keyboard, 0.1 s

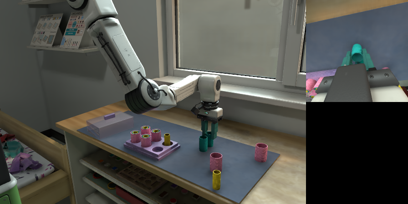R 218 488 1014, 0 100 0, 74 0 -67, 34. Base. Camera 549, -2 31 95, 100 5 0

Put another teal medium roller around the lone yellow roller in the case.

> r14 x4
